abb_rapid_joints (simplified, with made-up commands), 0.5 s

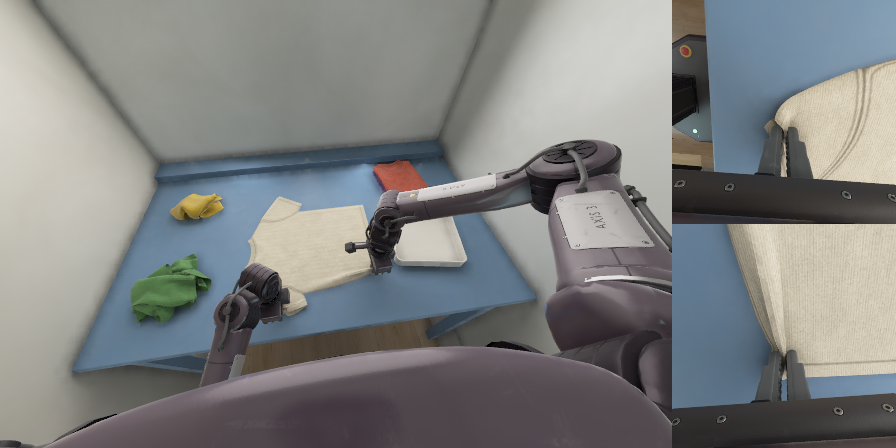R joints 87 37 -124 99 -55 -8 60, 423 -186 14, 0 0 -100, 100 1 0, 5. L joints -18 1 -12 115 -23 -98 -55, 341 122 14, 0 0 -100, 100 0 0, 5. Torso joints 789. Base. Camera 126 -13 691, 59 -9 -80, -16 -99 0
T_ROB_R: MoveAbsJ [86.7,37.4,-124.0,99.4,-54.7,-8.4,59.9], v10, fine, tool0;
T_ROB_R: g_MoveTo 5.2;
T_ROB_L: MoveAbsJ [-17.6,0.8,-12.5,114.6,-22.9,-97.6,-55.0], v10, fine, tool0;
T_ROB_L: g_MoveTo 4.9;
Set_torso [789.0];
Set_base [0.0,0.0,0.0];

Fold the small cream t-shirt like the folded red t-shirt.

T_ROB_R: MoveAbsJ [87.5,36.3,-123.1,97.2,-57.7,-3.6,59.4], v20, fine, tool0;
T_ROB_R: g_MoveTo 2.2;
T_ROB_L: MoveAbsJ [-17.6,1.5,-13.2,119.0,-23.0,-98.9,-54.2], v60, fine, tool0;
T_ROB_L: g_MoveTo 1.8;
Set_base [-0.1,0.1,0.0];
